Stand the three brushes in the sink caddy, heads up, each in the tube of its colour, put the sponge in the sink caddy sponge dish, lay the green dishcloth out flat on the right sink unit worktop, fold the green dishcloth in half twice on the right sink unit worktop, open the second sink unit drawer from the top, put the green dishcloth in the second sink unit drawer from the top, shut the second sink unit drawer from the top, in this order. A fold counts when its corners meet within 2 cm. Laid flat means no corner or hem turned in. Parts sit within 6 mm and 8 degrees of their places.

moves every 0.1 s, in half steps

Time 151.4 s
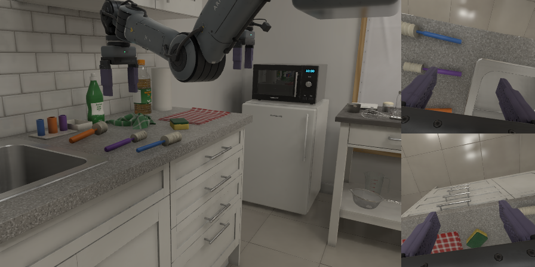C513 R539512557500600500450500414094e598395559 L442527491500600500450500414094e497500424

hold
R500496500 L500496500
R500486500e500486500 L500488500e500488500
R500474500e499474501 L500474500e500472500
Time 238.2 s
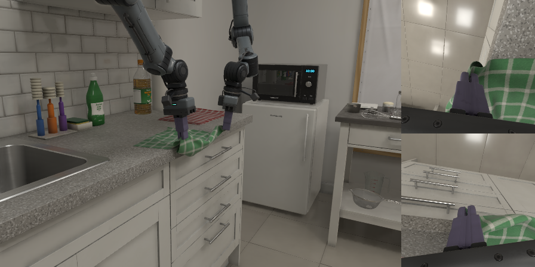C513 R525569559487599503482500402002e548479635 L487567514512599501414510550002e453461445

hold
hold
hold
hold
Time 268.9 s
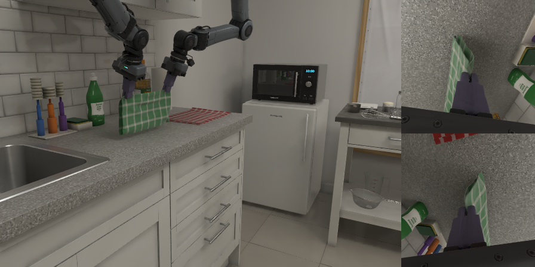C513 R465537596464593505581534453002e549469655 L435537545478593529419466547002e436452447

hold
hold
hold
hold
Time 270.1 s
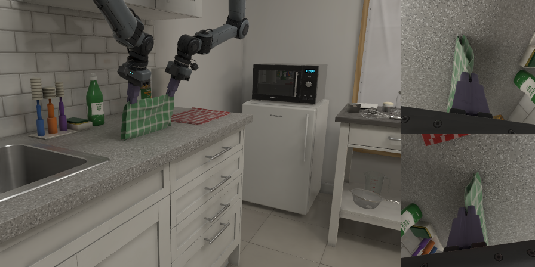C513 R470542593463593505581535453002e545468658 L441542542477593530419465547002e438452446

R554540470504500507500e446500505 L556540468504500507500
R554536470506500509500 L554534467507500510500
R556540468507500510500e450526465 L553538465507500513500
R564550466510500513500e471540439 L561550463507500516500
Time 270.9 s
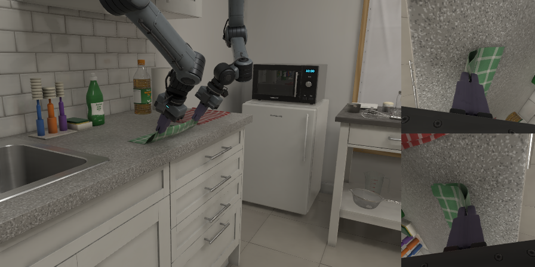C513 R498567577447583515573554458002e544480635 L469567526461583539428446543002e459466449

R540552478504500507500 L539550479504500507500
R524534485 L523534486
R513518490501500501500 L511520492501500501500
R504508499 L506508497
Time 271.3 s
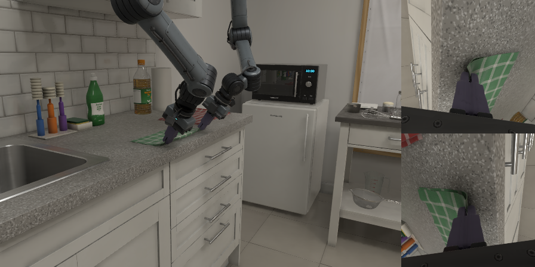C513 R501572575445582516571556459002e546481630 L472572524459582540429444542002e463468451

R503502500
hold
hold
R500500500500500500516 L497500500500500500516
hold
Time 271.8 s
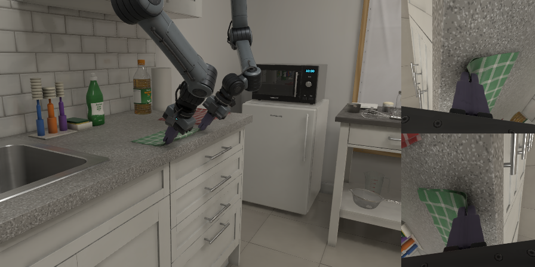C513 R502572575445582516572556459002e546481630 L472572524459582540429444542002e463468451

L500500500
hold
hold
hold
R501498499 L501498499
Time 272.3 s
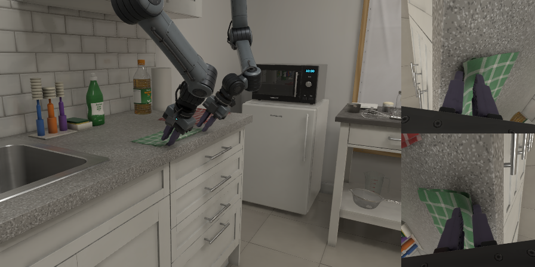C513 R502572575445582516572556459018e546481630 L472572524459582540429444542018e464468451

R504496496 L506496497
R511490492499500499524e520498497 L510490493500498500524
R517480489497500497500e535496499 L514480489499498499500
R520468489496500496500e538492505 L517468489496500496500
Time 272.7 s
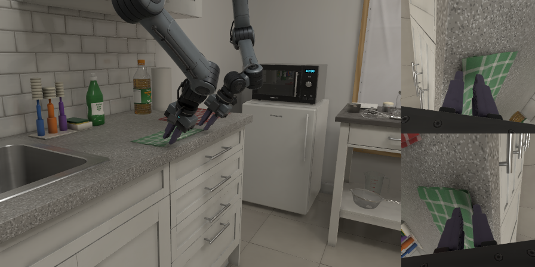C513 R504570573446583515572555458018e550481629 L474569523459582540428444541024e464468449

R513456490496500493500e537488512 L514456492494500491500
R507456496494500491500e532488513 L509456494494500491500
R506466497496500493500e524492510 L506466497496500493500
R503478500499500496500e514496506 L504480499497500494500
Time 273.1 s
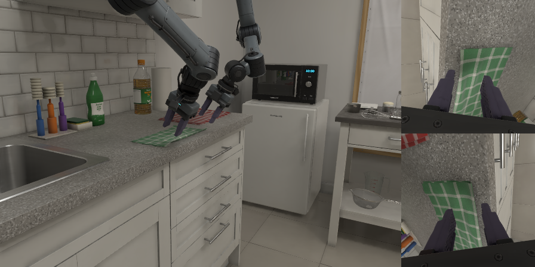C513 R506561572451586512575549456042e557479632 L477561521464586536425451544042e461463445

Re507498502 L500492500
L500498500
hold
hold
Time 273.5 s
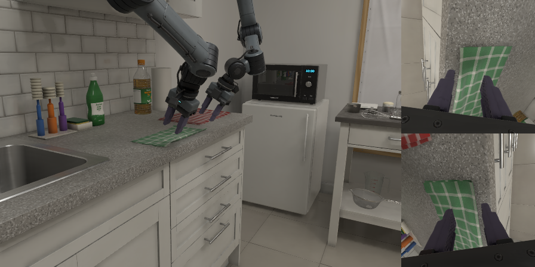C513 R506560572452587512576548456042e558478632 L477559521465587536424452544042e461463444

hold
hold
L500502506499502501500
L500504517496506501500
L499508534493514501500e505512514
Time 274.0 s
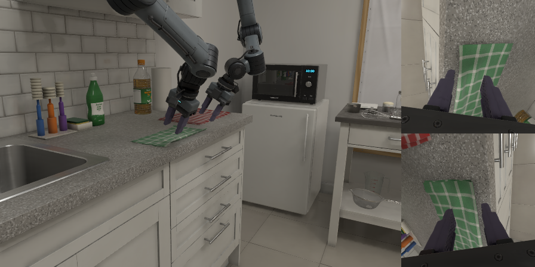C513 R506560572451587512576548456042e557478632 L477560524466587535426452548042e461464445

L498510552487522501500e514518520
L499512568482528501500e519526529
L497510581480536503500e522530534
L493504588479544501500e528532540
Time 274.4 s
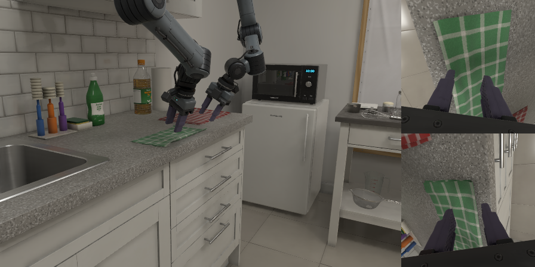C513 R506560572451587512576549456042e557478632 L476563540473591530442459570042e465469452

L487498590476548501500e532534544
L482492590475552500500e536534549
L477486583473556498500e540532553
L471480570473560498500e540528556
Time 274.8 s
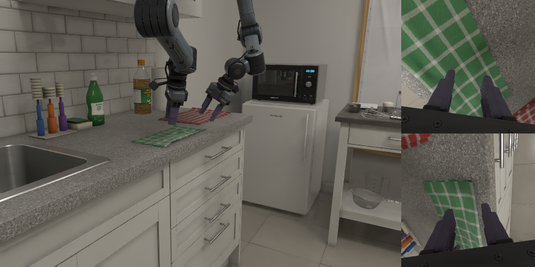C513 R506560572451587512576548456042e557478632 L471560560485597519482479596042e475478466

L467476557475560494500e539524554
L465474542476558493500e540520553
L466474528479556493500e540516550
L470476515482552490500
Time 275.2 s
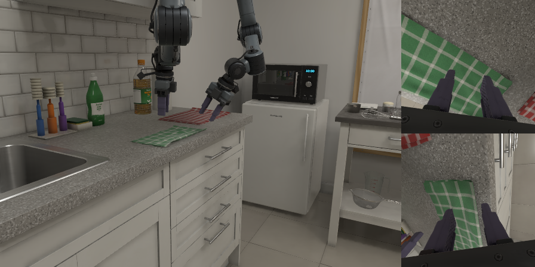C513 R506560572451587512576548456042e557478632 L464555567496600508519493598042e481481474

L473478504483548488500
L477480497487542490500
L483484494490532490500
L487490493492522491500
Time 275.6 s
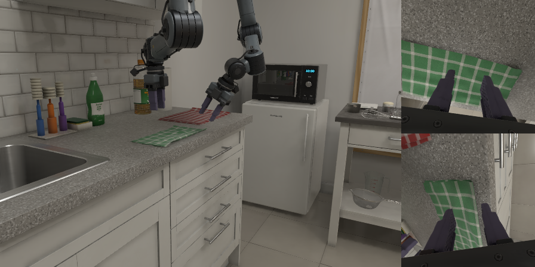C513 R506560572451587512576548456042e557478632 L460551566505600498546499589042e488483483

L492494494496514496500
L497496497499508499500
hold
hold
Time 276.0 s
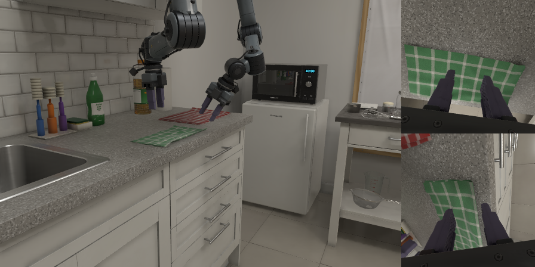C513 R506560572451587512576548456042e557478632 L459550566506600497551500586042e489483484

hold
hold
R499500499499502499500
R497500497496504499500
R494500491493508498500e492502500
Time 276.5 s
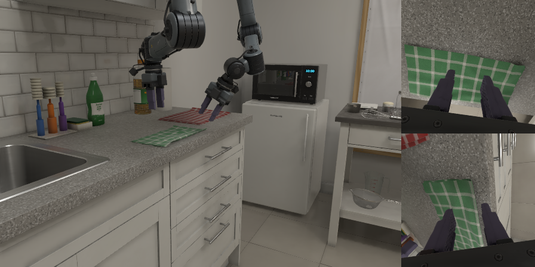C513 R506560571452587511575547453042e557478632 L459550566506600497551500586042e489483484

R493502487490514498500e486506497
R488502481484520498500e482506495
R486502477483526497500e479506495
R481500474479530495500e475508494
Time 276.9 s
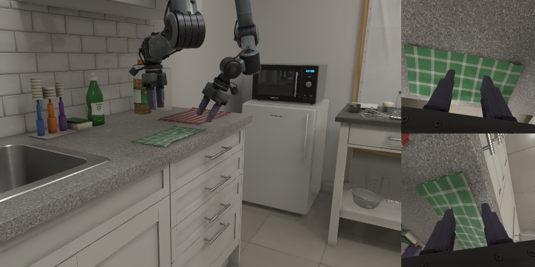C513 R503560566456590508564537433042e552480631 L459550566506600497551500586042e489483484

R479500470477534494500e470508495
R481498471477538494500e466508494
R479496467476542493500e462508492
R479494467476546493500e459508492
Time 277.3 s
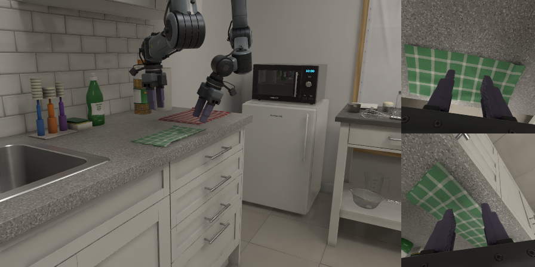C513 R499559560462593505544523413042e546481630 L459550566506600497551500586042e489483484

R478492469478548491500e459506492
R478490471480548491500e458504494
R478488474483548491500e456504492
R481486477485548493500e456502492
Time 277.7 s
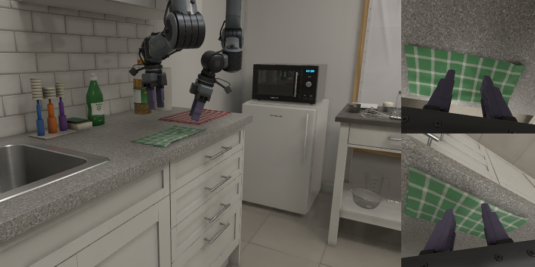C513 R494557554470595504510508401042e536483627 L459550566506600497551500586042e489483484

R482486479487548493500e459500492
R483484483490546493500e461500491
R485484487493542496500e465500492
R485484490494540497500e466498494
